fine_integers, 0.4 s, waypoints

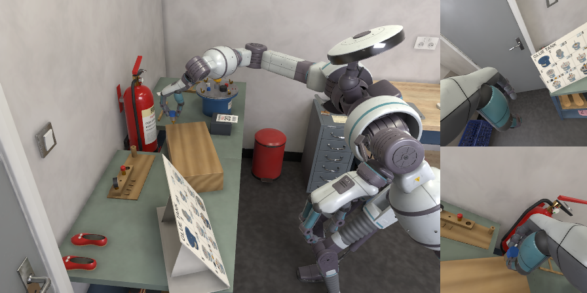R 815 -273 235, 1 0 -100, 92 -38 1, 22, tips 21 35 153, 33 78 155, 9 78 154. L 417 593 383, 0 0 -100, -97 -26 0, 40, tips 21 -27 153, 30 -88 155, 6 -88 154. Base. Camera 721 1152 1006, -8 -83 -56, -100 7 3
81470,-27318,23543,26082,17404,211,2240,2128,3495,15317,3345,7773,15488,864,7777,15438,41713,59307,38267,-24879,19157,-26,4035,2110,-2745,15323,2971,-8827,15452,598,-8815,15434,0,0,0

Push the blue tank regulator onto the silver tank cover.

73512,-40506,26335,27394,15434,29,743,2271,4822,15002,3259,7024,15267,825,7209,15236,41702,59326,38266,-24876,19151,-3,4063,2102,-2699,15323,2968,-8843,15455,601,-8818,15430,10,-7,-1
